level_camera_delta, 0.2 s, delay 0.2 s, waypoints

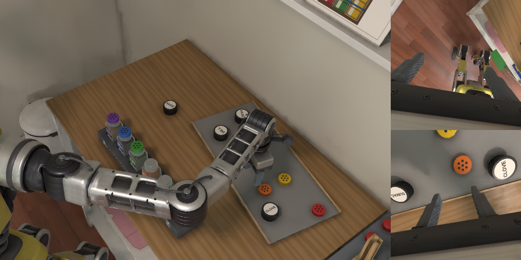R 158 1069 806, -1 100 0, 35 0 -94, 54. L -662 804 1087, 0 100 0, 95 0 -31, 110. Base. Camera 1973, 0 74 67, 100 0 0

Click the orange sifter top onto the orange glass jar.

R535516493500502499500 L500500500 B500500500
